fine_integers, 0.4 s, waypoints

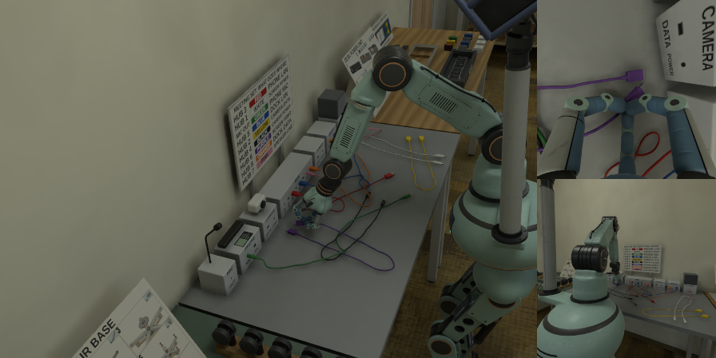R 531 165 832, 43 11 -89, 64 -73 22, 1, tips 0 -9 132, 6 4 128, -8 7 132. Base. Camera -65 1486 1977, 40 -73 -55, -90 -42 -9
53114,16455,83174,27808,11242,7026,141,0,-858,13160,620,381,12816,-784,661,13161,0,0,0

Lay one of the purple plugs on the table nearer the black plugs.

53099,16448,83374,27816,11235,7013,0,0,-262,12754,282,212,12637,14,-40,12554,-5,2,0
